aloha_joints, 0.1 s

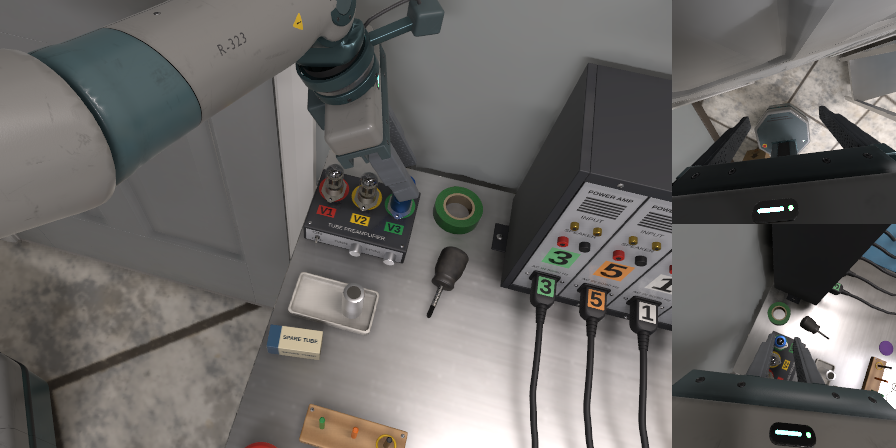R joints 37 57 -45 57 45 -62 67, 604 -767 115, 18 -39 -90, -91 -41 0, 34. L joints 65 3 -71 98 -114 109 -93, 515 -90 304, 0 0 -100, 0 -100 0, 128. Torso joints 887. Camera 225 -840 652, 46 19 -87, 42 -91 3
[1.129, 0.057, -1.244, 1.718, -1.990, 1.903, -1.626, 1.00, 0.653, 0.997, -0.790, 0.991, 0.785, -1.078, 1.168, 0.27, 0.887]

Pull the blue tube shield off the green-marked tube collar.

[1.129, 0.057, -1.244, 1.718, -1.990, 1.903, -1.626, 1.00, 0.666, 0.956, -0.795, 0.919, 0.772, -1.045, 1.145, 0.27, 0.887]
